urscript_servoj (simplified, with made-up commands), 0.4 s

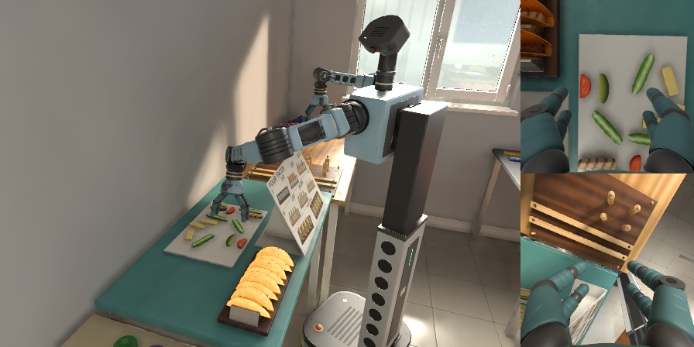R joints 91 52 -81 108 -87 99 8, 454 -199 1147, 0 0 -100, -67 -74 0, 53, tips 19 -35 131, 19 35 131, -19 35 131, -19 -35 131. L joints 57 85 -83 108 -114 81 54, 348 482 949, -14 30 -94, 91 42 0, 106, tips 19 61 131, 19 -61 131, -19 -61 131, -19 61 131. Torso joints 825. Base. Camera -494 1212 1629, 62 -66 -42, -72 -69 1
right: servoj([1.5839, 0.9060, -1.4141, 1.8824, -1.5106, 1.7226, 0.1448])
right: rq_move(133)
right: set_thumb([0.019, -0.035, 0.131])
right: set_index([0.019, 0.035, 0.131])
right: set_middle([-0.019, 0.035, 0.131])
right: set_ring([-0.019, -0.035, 0.131])
left: servoj([0.9931, 1.4825, -1.4530, 1.8796, -1.9859, 1.4186, 0.9354])
left: rq_move(14)
left: set_thumb([0.019, 0.061, 0.131])
left: set_index([0.019, -0.061, 0.131])
left: set_middle([-0.019, -0.061, 0.131])
left: set_ring([-0.019, 0.061, 0.131])
set_torso([0.825])
set_base([0.000, 0.000, 0.0000])

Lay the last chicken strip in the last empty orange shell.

right: servoj([1.5851, 0.9064, -1.4129, 1.8825, -1.5087, 1.7239, 0.1448])
left: servoj([1.0933, 1.1517, -1.5255, 1.9158, -2.0069, 1.5990, 1.2624])
left: set_thumb([0.019, 0.060, 0.131])
set_torso([0.824])
set_base([0.000, 0.000, 0.0001])
